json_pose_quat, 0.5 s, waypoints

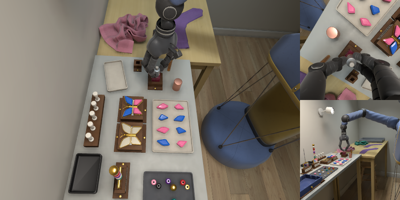R 730 -106 88, 3 1 -100, 92 40 3, 13, tips 0 -18 176, 15 16 177, -15 19 177. Camera 873 327 637, -14 -47 -87, -98 18 6
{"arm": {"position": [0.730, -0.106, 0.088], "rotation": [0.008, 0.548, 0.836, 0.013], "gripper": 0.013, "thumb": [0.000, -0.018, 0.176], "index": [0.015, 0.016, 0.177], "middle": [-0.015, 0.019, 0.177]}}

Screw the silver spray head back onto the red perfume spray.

{"arm": {"position": [0.730, -0.106, 0.087], "rotation": [0.010, 0.655, 0.755, 0.011], "gripper": 0.017, "thumb": [0.000, -0.020, 0.176], "index": [0.015, 0.019, 0.177], "middle": [-0.015, 0.022, 0.178]}}
